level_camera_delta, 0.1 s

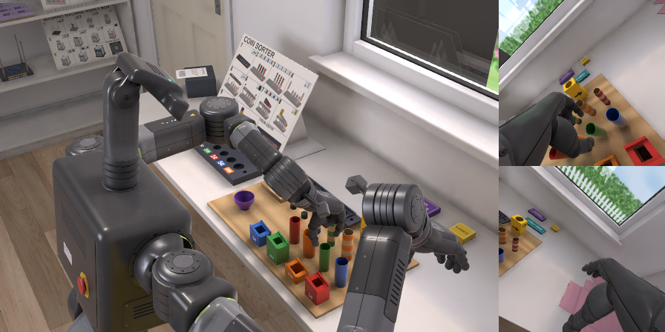R 271 713 738, 0 100 0, 85 0 53, 96, tips 15 -12 123, 21 106 124, 4 106 125, -13 107 122, -28 104 102. L 150 878 1032, -1 100 0, -85 0 -53, 28, tips 15 -17 124, 15 -76 126, 6 -44 74, -10 -40 66, -22 -39 60. Base. Camera 985, -2 55 84, 100 3 0

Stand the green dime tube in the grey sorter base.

R500500500500500500500 L500504500500500500499t500501500i500500500m500500500r500500500l501500500 B500500500
